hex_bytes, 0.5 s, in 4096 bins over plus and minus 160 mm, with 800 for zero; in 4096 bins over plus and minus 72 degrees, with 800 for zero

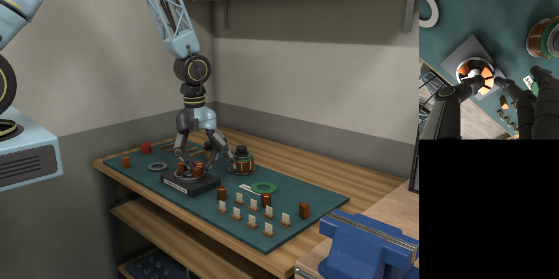R -39 420 1024, 4 100 0, 100 -4 3, 20, tips 0 -23 176, 30 94 176, 0 20 178, -30 94 176. Camera 497, -1 32 95, 100 3 0

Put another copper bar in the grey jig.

80180479C800800800D0F8007F180180092174B80082A80180092174B
